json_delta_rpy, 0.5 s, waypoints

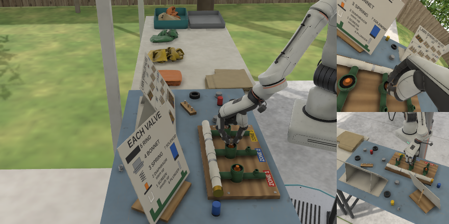R 389 353 952, -6 0 -100, 100 0 -6, 11, tips 21 49 176, 33 81 178, 9 81 178, -14 58 86, -30 57 78. Base. Camera 192 1454 1723, 34 -79 -51, -92 -38 -1

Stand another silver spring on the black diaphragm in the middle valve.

{"arm": {"position": {"x": -1.8, "y": 0.3, "z": -10.4}, "rotation": {"roll": 0.3, "pitch": -3.1, "yaw": 0.0}, "grip": 0.00, "thumb": {"thumb_x": 0.0, "thumb_y": 3.0, "thumb_z": -0.6}, "index": {"index_x": 0.0, "index_y": -1.2, "index_z": -0.3}, "middle": {"middle_x": -0.1, "middle_y": -1.3, "middle_z": -0.5}, "ring": {"ring_x": -0.2, "ring_y": -0.1, "ring_z": 0.3}, "little": {"little_x": 0.5, "little_y": 0.0, "little_z": 0.0}}}
